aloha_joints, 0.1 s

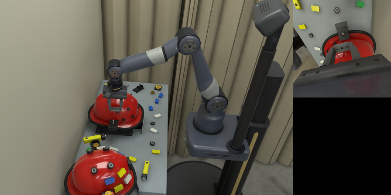R joints -9 34 74 0 71 96, 543 81 209, 0 0 -100, 100 7 0, 41. Torso joints 495. Base. Camera 362 1166 1125, 2 -79 -61, -100 -7 5
[-0.164, 0.594, 1.300, 0.000, 1.244, 1.667, 0.38, 0.495, 0.000, 0.000, 0.000]

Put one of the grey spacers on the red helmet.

[-0.195, 0.648, 1.304, 0.005, 1.183, 1.760, 0.29, 0.495, 0.000, 0.000, 0.000]
